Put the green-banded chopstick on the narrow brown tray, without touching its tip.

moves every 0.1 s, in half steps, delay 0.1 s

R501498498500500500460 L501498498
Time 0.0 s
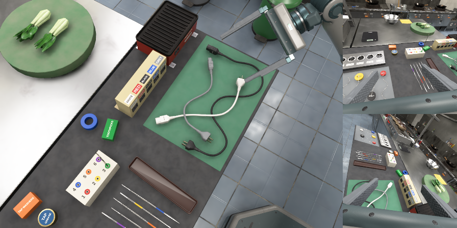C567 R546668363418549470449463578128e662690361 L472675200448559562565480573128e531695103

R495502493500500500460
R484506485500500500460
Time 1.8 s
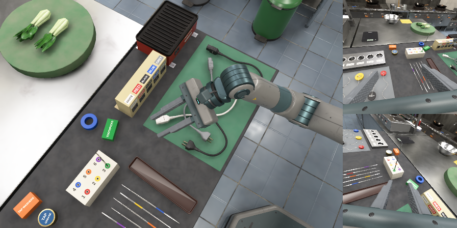C567 R488696319425562478463489592045e607705338 L472675200449559562565480573128e531695103

R411550432489514489500
R412550438490512490500
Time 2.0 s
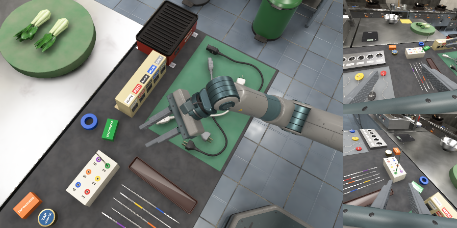C567 R479700313426564478467493594045e599705332 L472675200449559562565479573128e531695103

R421548448492512491500
R433544459495510493500
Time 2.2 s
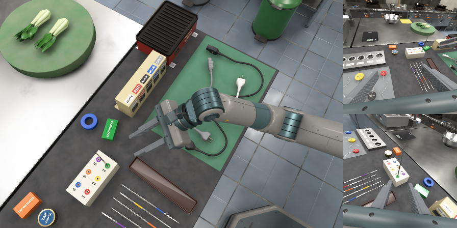C567 R472705308428566479470497595045e593705327 L472675200449559562565479573128e531695103

R451536472497508495500
R467528484497504498500
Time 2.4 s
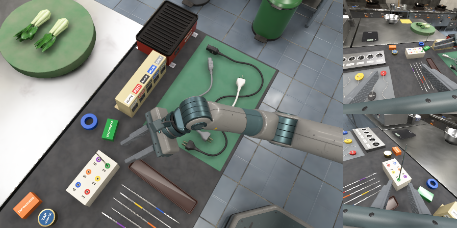C567 R466709305428567480472499596045e589705323 L472675200449559562565479573128e531695103

R482516494498502499500
hold
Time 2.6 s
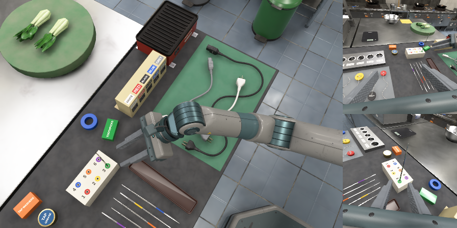C567 R464711304429567480473500596045e588704322 L472675200449559562565479573128e531695103

R500500500
hold
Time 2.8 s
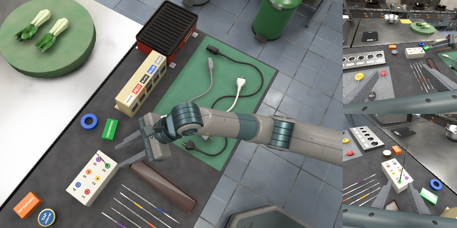C567 R464711304429567480473500596045e588704322 L472675200449559562565479573128e531695103

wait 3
R504496501
hold
R506496502
hold
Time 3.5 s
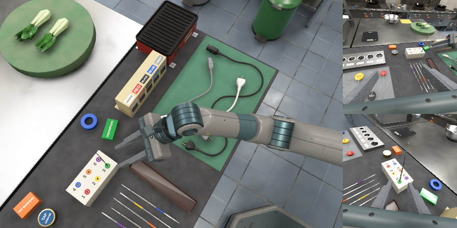C567 R464711304429567480473500596045e588704322 L472675200449559562565479573128e531695103

hold
hold
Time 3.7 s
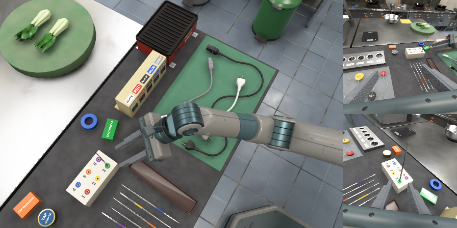C567 R464711304429567480473500596045e588704322 L472675200449559562565479573128e531695103

R491506498
R479516494
R463530491
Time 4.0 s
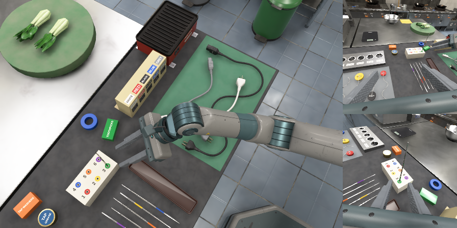C567 R464711304429567480473500596045e588704322 L472675200449559562565479573128e531695103

R454538487497502500500e470496466
R453540488e469496465
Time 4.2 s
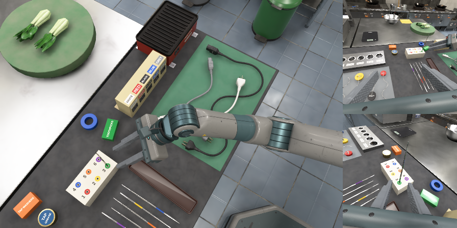C567 R460714303429567480473500596045e585704319 L472675200449559562565479573128e531695103

R460536489
R471526492
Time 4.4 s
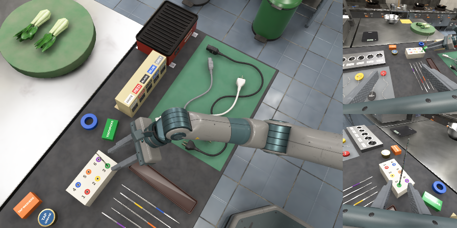C567 R455718302429567480473501596045e582703316 L472675200449559562565479573128e530695102

R482518494502500501500
R492508497
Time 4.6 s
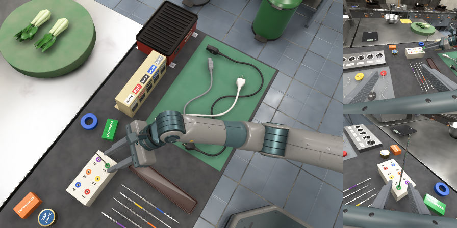C567 R453721301429567480474501596045e581703315 L472675200449559562565479573128e530695102

hold
hold
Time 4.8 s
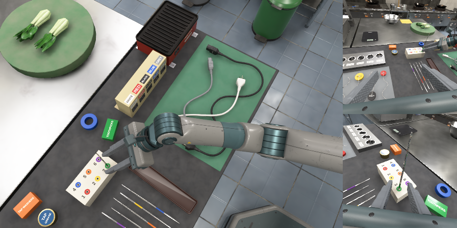C567 R452721301429567480473500596045e581703315 L472675200449559562565479573128e530695102

hold
R502498501500500500460
R502498501500500500460
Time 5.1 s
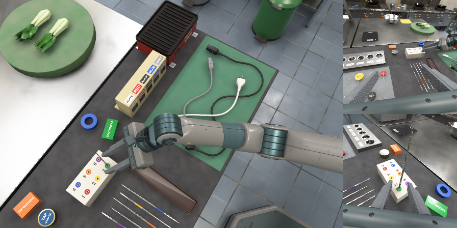C567 R452721301429567480473500596045e581703314 L472675200449559562565479573128e530695103

R503498500500500500460
hold
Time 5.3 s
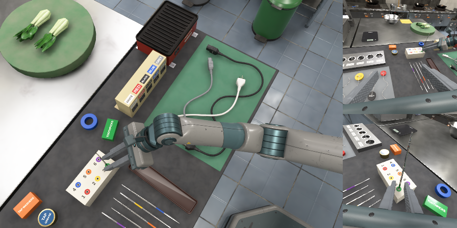C567 R452722301429567480473500596004e581703314 L472675200449559562565479573128e530695102

hold
hold
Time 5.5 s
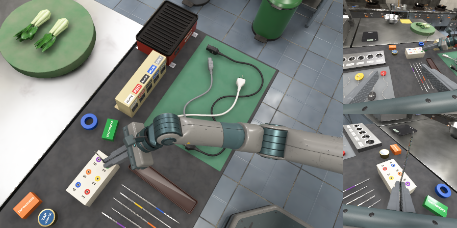C567 R452722301429567480473500596004e581703314 L472675200449559562565479573128e530695103

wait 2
R503486502
R503472502
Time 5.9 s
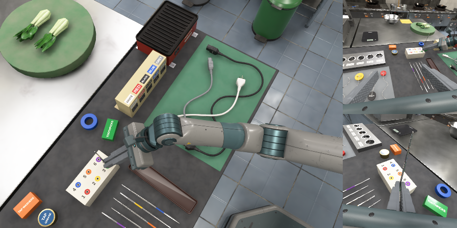C567 R452721300429567480473500596004e581703314 L472675200449559562565479573128e530695103

R502452501
R503436500
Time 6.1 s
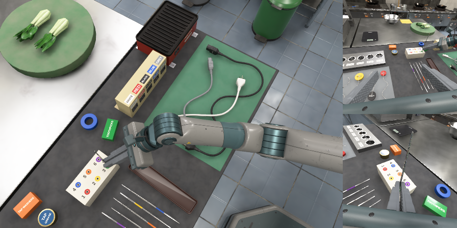C567 R452719301429567480473500596004e580702315 L472675200449559562565479573128e530695102

R503426500
R504426501
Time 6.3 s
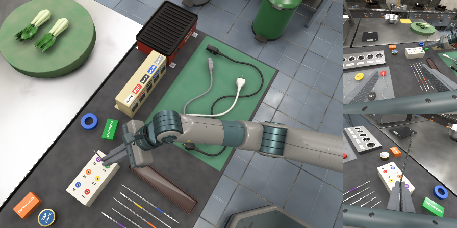C567 R452714301429567480474500596004e579699316 L472675200449559562565479573128e530695102

R507432501507496501500
R511444499518490504500e489476511
